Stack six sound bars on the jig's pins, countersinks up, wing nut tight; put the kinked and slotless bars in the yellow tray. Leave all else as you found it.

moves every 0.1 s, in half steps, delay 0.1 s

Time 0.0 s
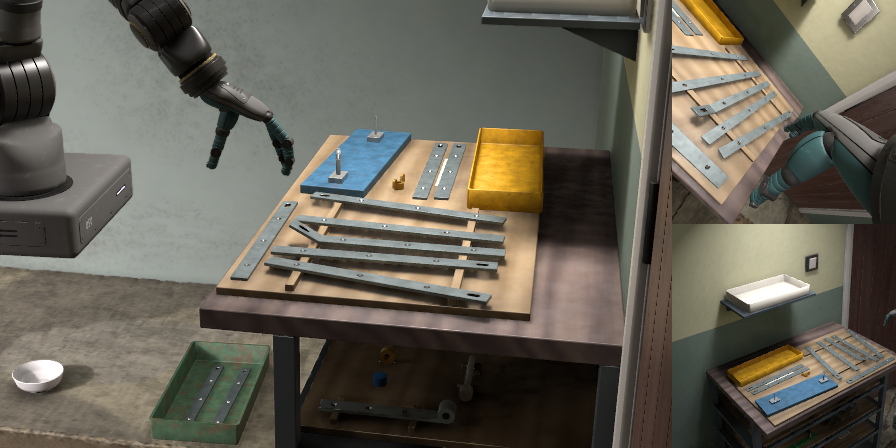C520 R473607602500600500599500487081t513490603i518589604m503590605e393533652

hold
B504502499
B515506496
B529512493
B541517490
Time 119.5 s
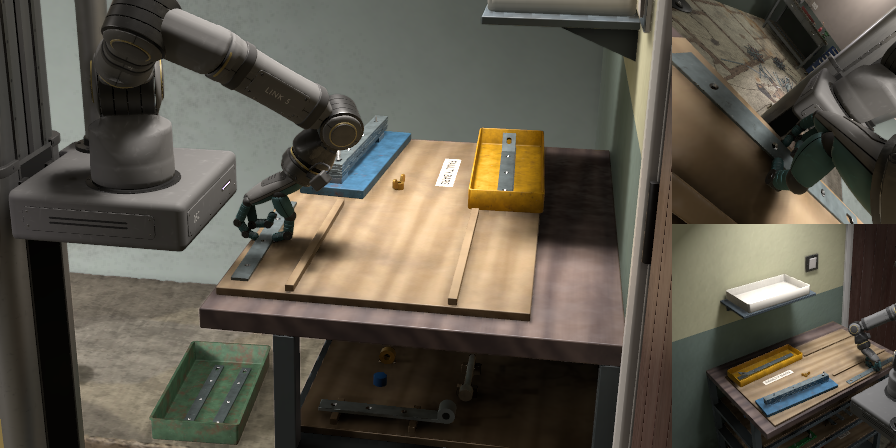C520 R475650640499600500402498519008t514522591i515555592m505530560e438564619

R500478500
R500468500
R500468500
R500472500
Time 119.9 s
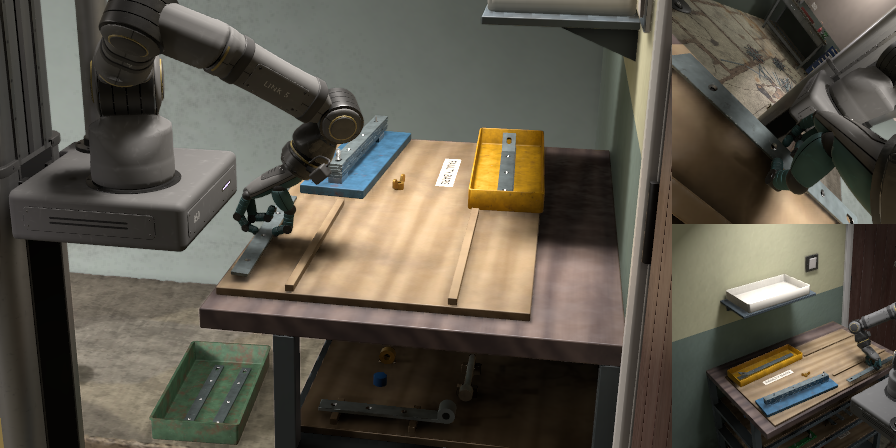C520 R475647640498600500402498519008t514522591i515554592m505530560e437562620

R500482500
hold
hold
hold
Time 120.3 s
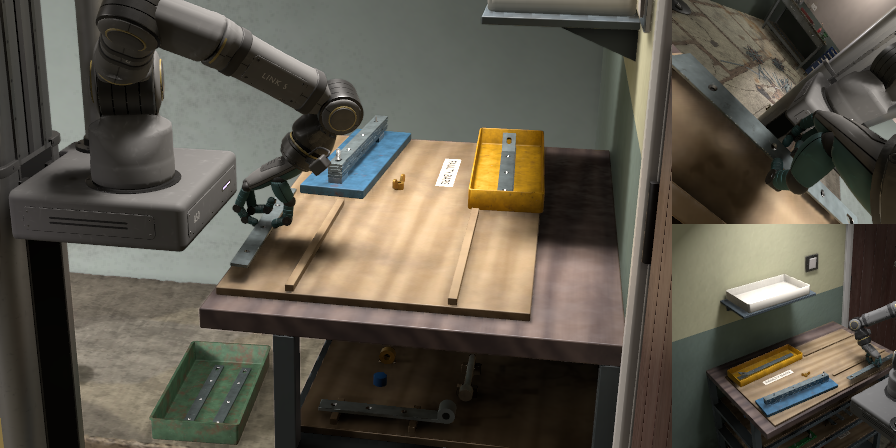C520 R475644640498600500402498519008t514522592i515554592m505530560e436561620

R506494501500504500500
R514490505500510500500
R534480514501524506500
R555470526505540513500
R583458540509562519500
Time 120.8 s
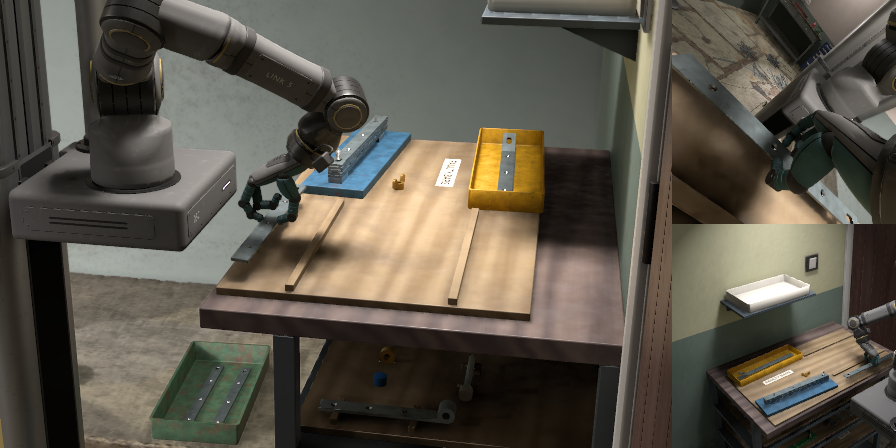C520 R478642641497600501404497527008t514522592i515554592m505530560e437561621

R601452554511580520500e563536504
R608448565512592518500
R607446571516598515500
R600446575517602512500
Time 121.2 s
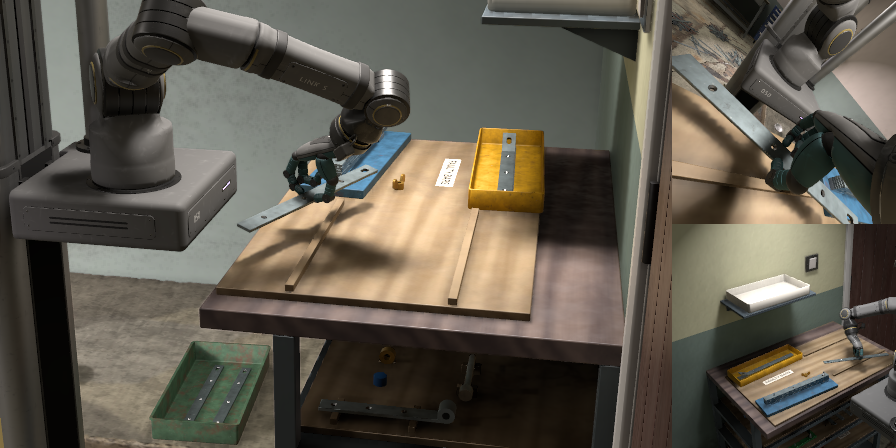C520 R493635650489599510425485564008t514522592i515554592m505530560e447566621

R593446579519604510500
R581454583516604506500
R572464588511604502500
R563476592506604499500
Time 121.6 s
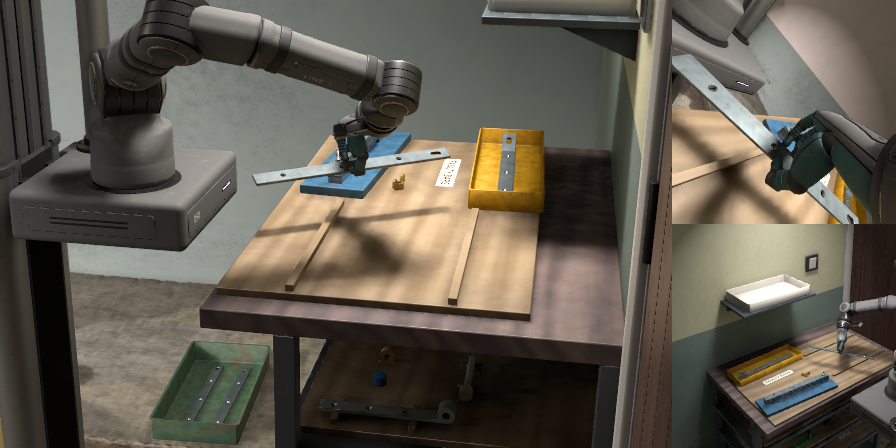C520 R508627664494597524472475593008t514522592i515554592m505530560e448566622

R554486596501604498500
R542492601500604498500
R533496605498604500500
R524498609496606501500
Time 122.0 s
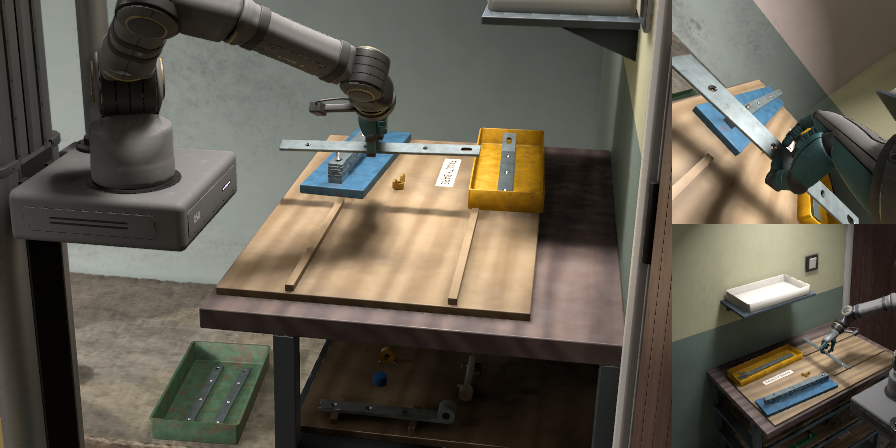C520 R518625680509597524527475593008t514522592i515554592m505530560e441557624

R515500614496606501500
R504502614493604504500
R496506612490598509500
R491506593490580509500
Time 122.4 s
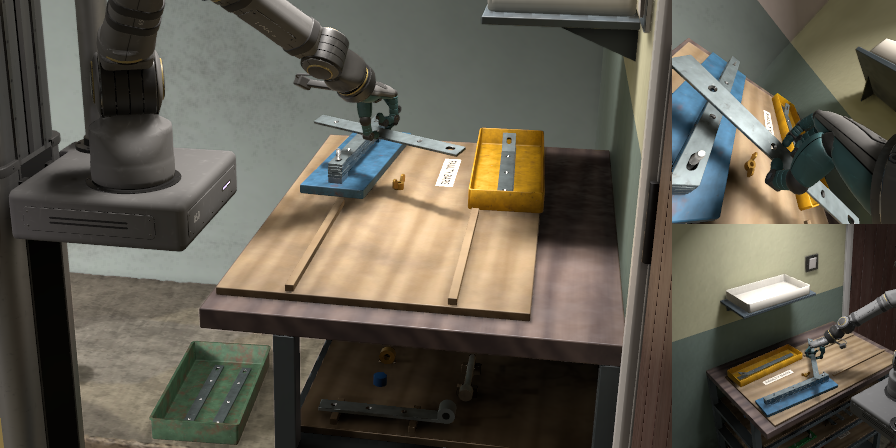C520 R521625698517598513574478563008t514522592i515554592m505530560e438544638

R492504570491560506500e480448675
R495496548497546503500
R497490540499538502500
R495490540499534504500
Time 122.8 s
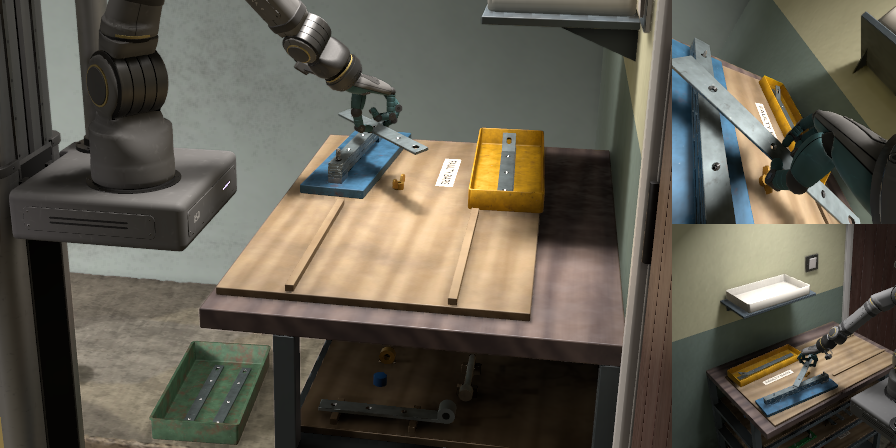C520 R520626709515599504592485535008t514522592i515554592m505530560e437533667

R493494541497532507500e507500531
R487502557496544511500e537508518
R479512583498564519500e578526516
R470522600500574525500e606542524
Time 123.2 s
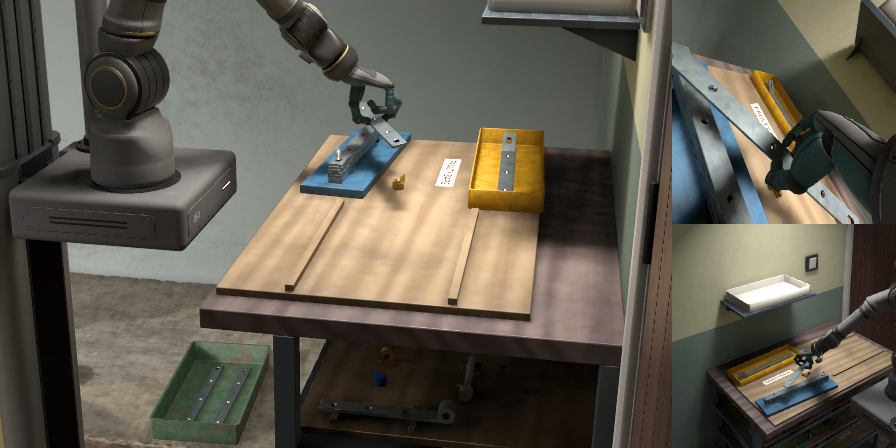C520 R520625717512599499598488514008t514522592i515554592m505530560e438533674

R464528599500572527500
R469526577500558527500
R479518548502540526500
R487508524503522520500
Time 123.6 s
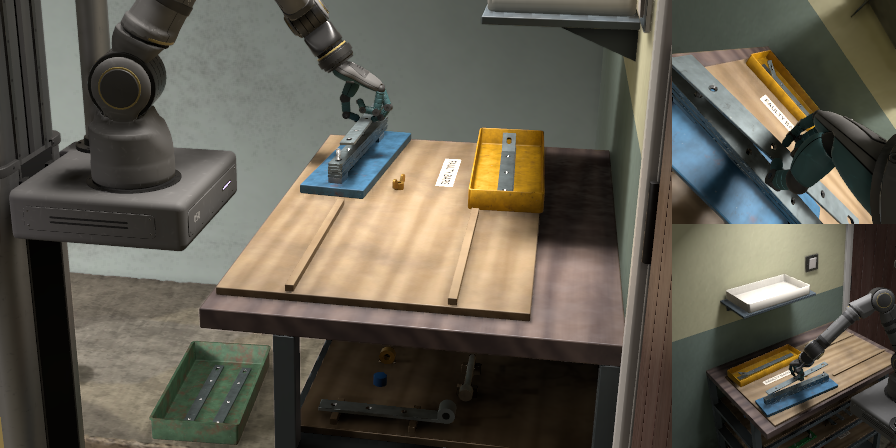C520 R515630732497600498597502477008t514522592i515554592m505530560e455540678

R496502509
hold
R500498500502500501500
hold
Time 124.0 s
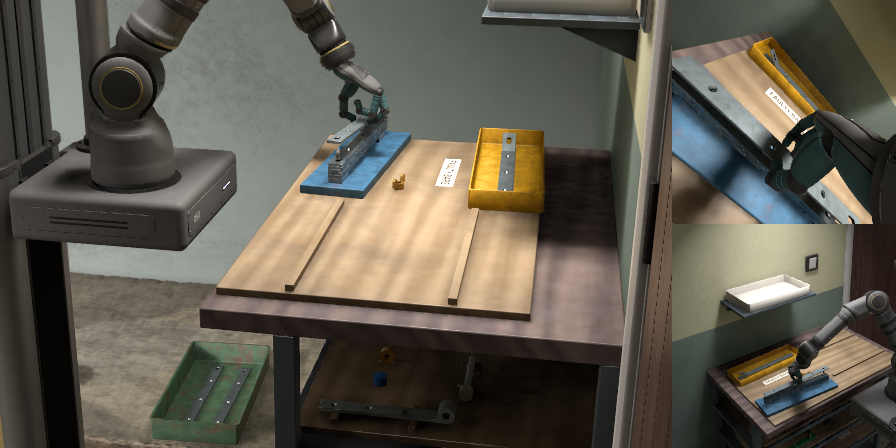C520 R513631735490600499595509470008t514522592i515554592m505530560e459543680

hold
R501498498502500501500
R501502498503500503500
R501504498505498505500
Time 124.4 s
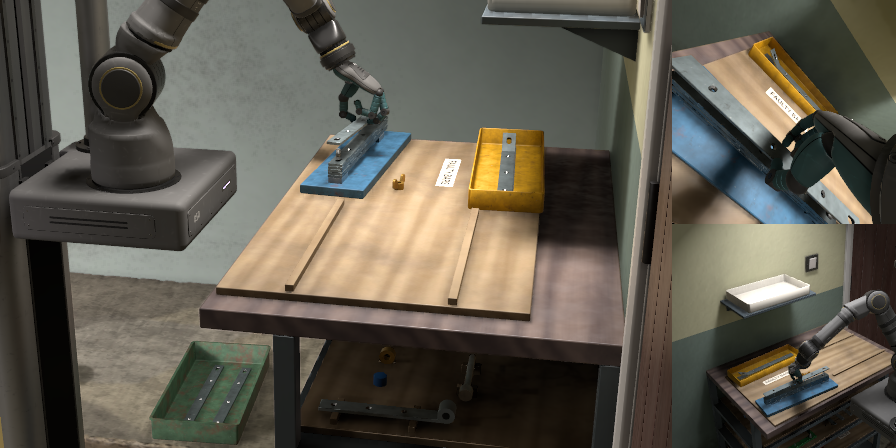C520 R513631735490599501595510470008t514522592i515554592m505530560e459543679

R501506496505498505500
R501506496
R501506496
R500508498502500501500
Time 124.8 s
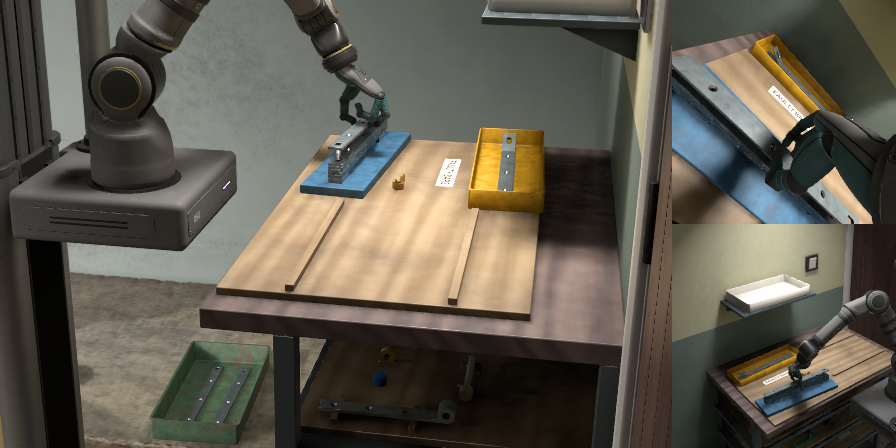C520 R513632735487599503595513471008t514522592i515554592m505530560e460543678

R500514498504500501500
R500518498506500499500
R500518498
R500514498
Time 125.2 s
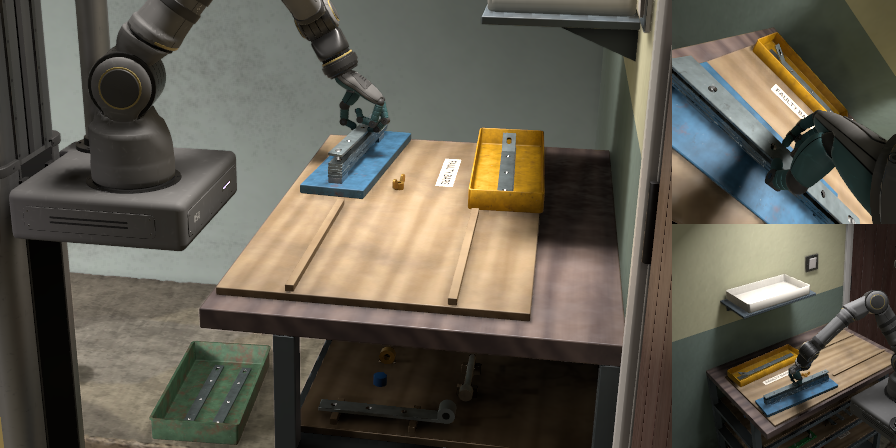C520 R513635735487599505595514472008t514522592i515554592m505530560e461544678

R500508498502500500500
hold
hold
R501498498
hold
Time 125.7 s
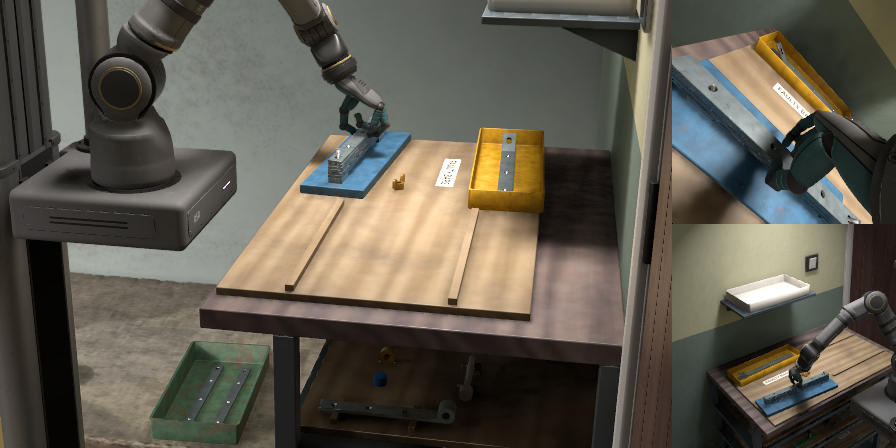C520 R513636735488599506595514472008t514522592i515554592m505530560e461544678

hold
hold
hold
R499498496
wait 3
Rt500506497i501494497
Rt499500500i500499500
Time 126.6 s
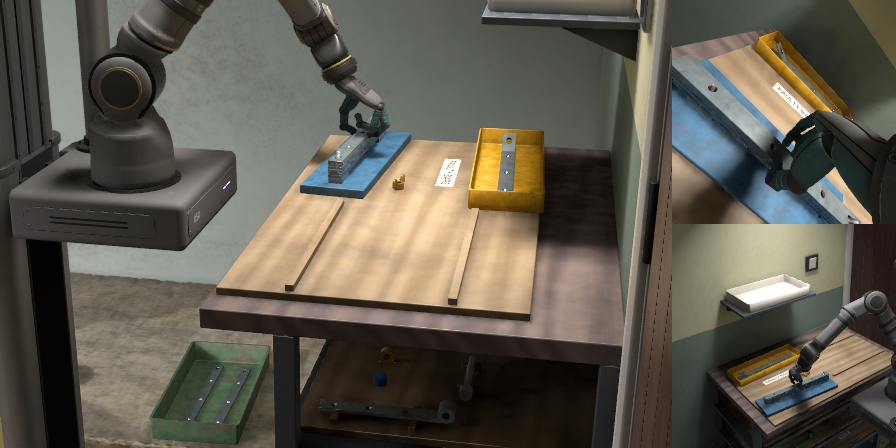C520 R513637735488599506595513472008t514522592i515554592m505530560e461544678

Rt500499500i500501500
Rt500498500i500502500
Rt500497500i500503500
Rt500496500i500503500
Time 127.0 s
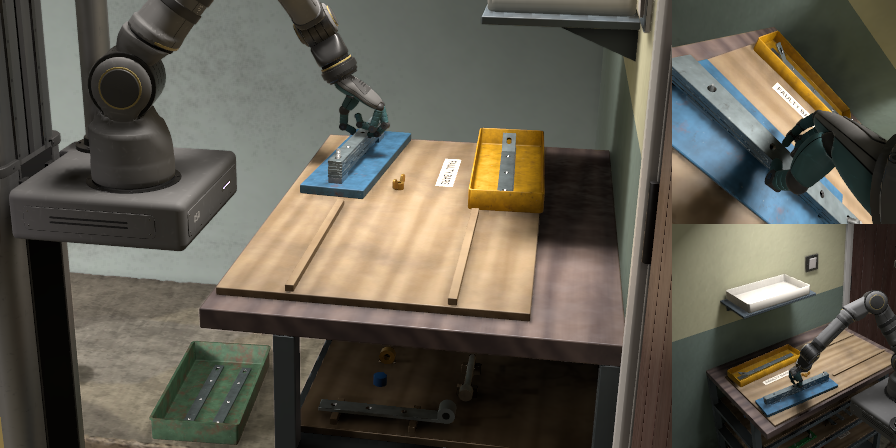C520 R513636734488599506595513472009t514521592i515555592m505530560e461544678

Rt500497499i499506500m500503501
Rm500504501
Rm500504501
Rm500503502
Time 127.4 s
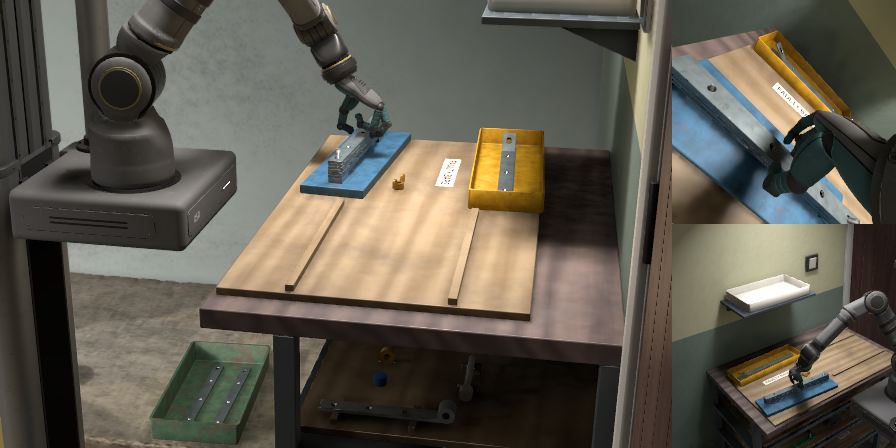C520 R513636734488599506595514472017t514517591i514560592m505533560e461544678

Rm500502502
Rm500502501
hold
hold
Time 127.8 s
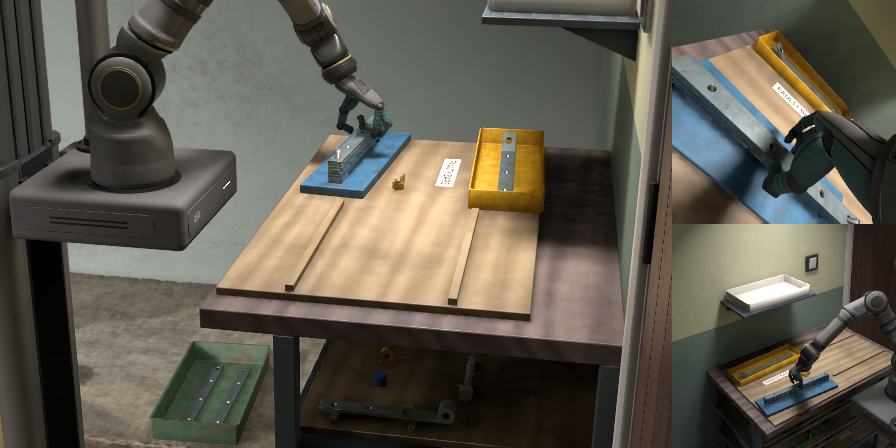C520 R513636734488599506595514472020t514517591i514562592m505536562e461544678

R501494498
R501488498
R500476498
R500468498
R500468498
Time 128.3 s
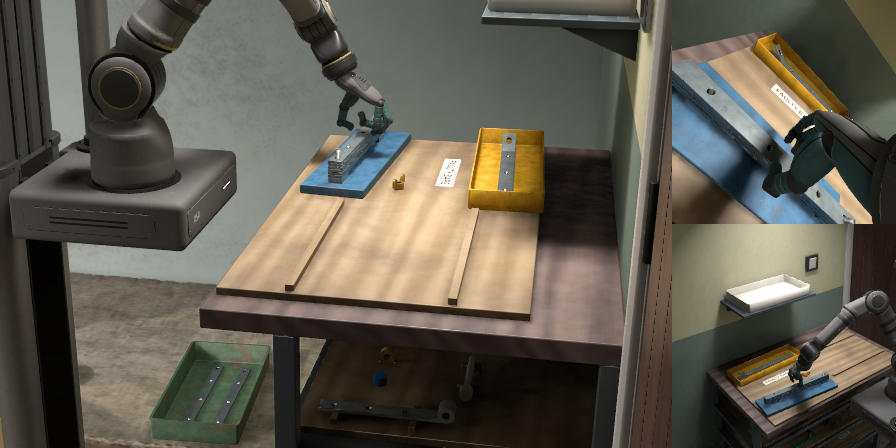C520 R513634734488599506595513472020t514517591i514562592m505536562e460544678

R501474498
hold
hold
hold
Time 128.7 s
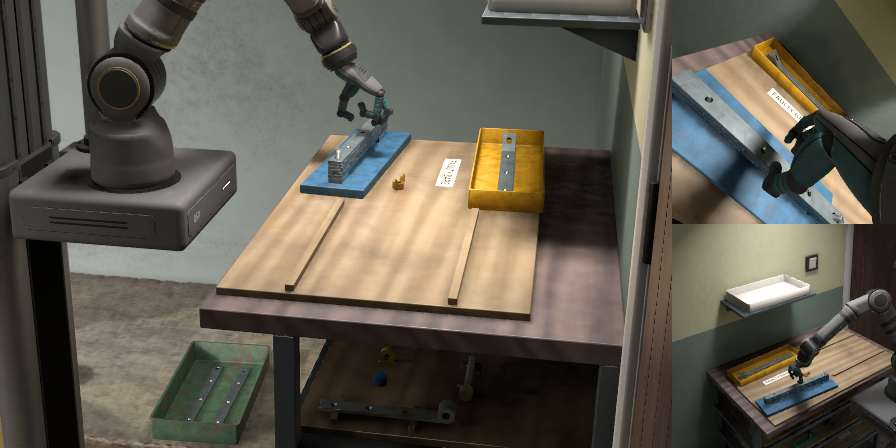C520 R513631734488599506595513472020t514517591i514562592m505536562e458542677

R500498498
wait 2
Ri500501501
Rt500496507i498506508
Rt500486513i498517513
Rt501477512i499522510
Rt501477506i501517505
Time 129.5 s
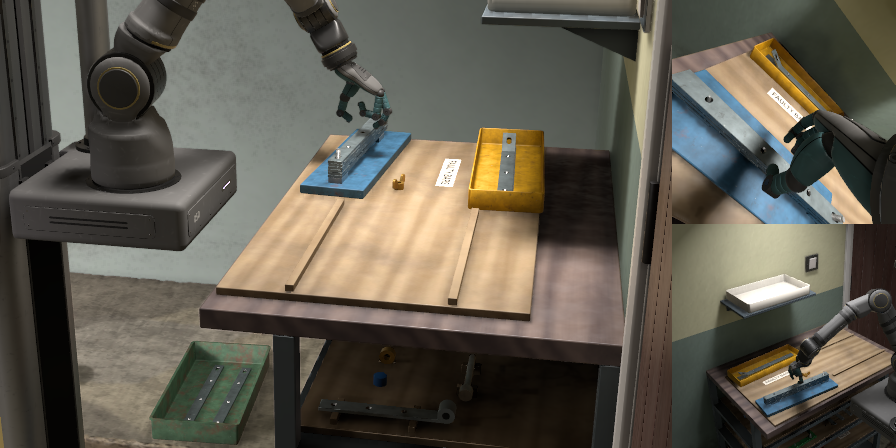C520 R513630734488599506595514472028t514513598i512569600m505536562e458542677

Rt498485500i501509500
Rt498493499i501505499
hold
hold
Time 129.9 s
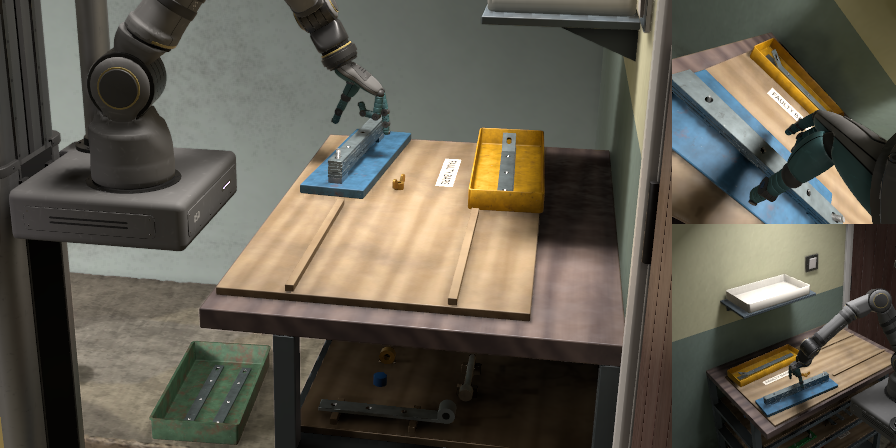C520 R513630734488599506595514472059t513490603i513587604m505536562e458542677

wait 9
R501496496t500510501i500489501
R503492493500502500500t500516501i500483501
R506486482500502498500t500515501i500484501
R512484472499504496500t500512500i500486500
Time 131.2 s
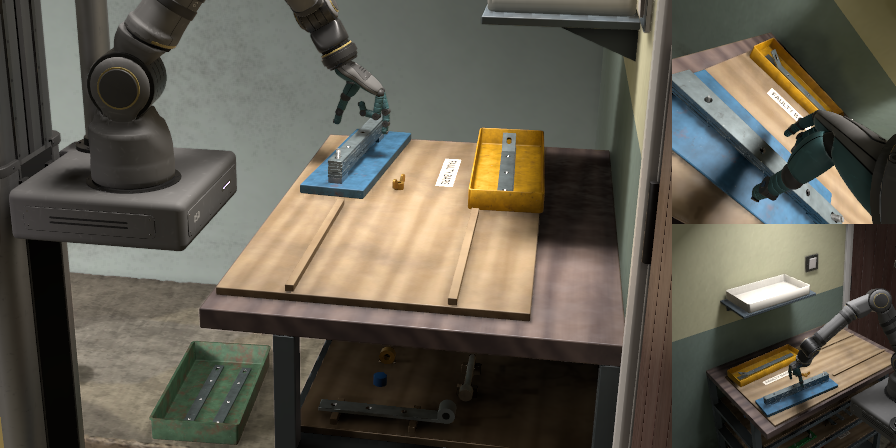C520 R513630734488599506595514472048t513497604i513579605m505536562e458542677

R517486461499506496500t500512500i500486500
R521492452499508496500t500513500
R524496445497510495500t500510500i500495500
R523498443497510495500t500498500i499500500
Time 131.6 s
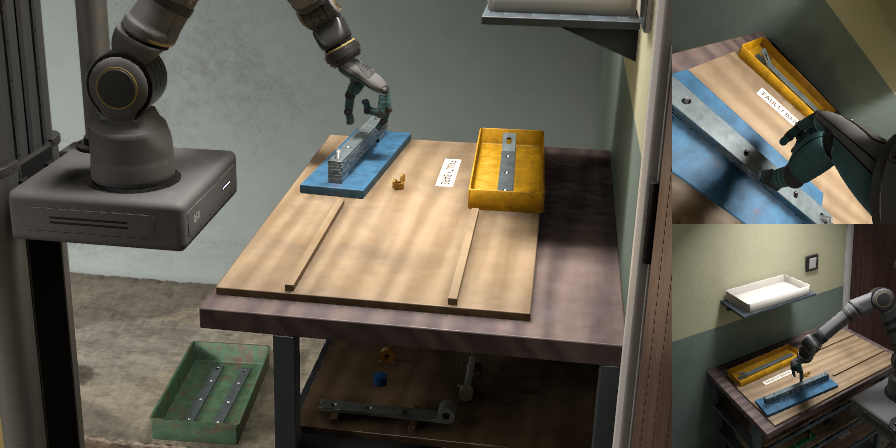C520 R515628730489599506595512470027t513511605i513564605m505536562e456540675

R525498443497510495500t500503499i500494499m500500499
R525500443497510495500t500501500i500499500m500500501
R525504443497510495500t500504500i500498500m500500501
R523510443497508495500t501511498i501492498m500500499
